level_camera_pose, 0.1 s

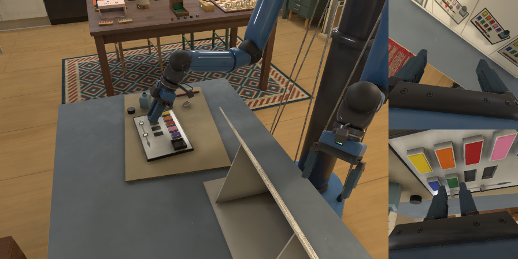R -158 636 896, -47 87 -17, 35 0 -94, 25. L 320 576 516, -30 87 -40, -67 11 74, 94. Base. Camera 1505, -1 62 79, 100 1 0
R461659474453587483535500406025 L580644379470587460433511574094 B500500500

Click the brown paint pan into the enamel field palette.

R466656480456587479543500410025
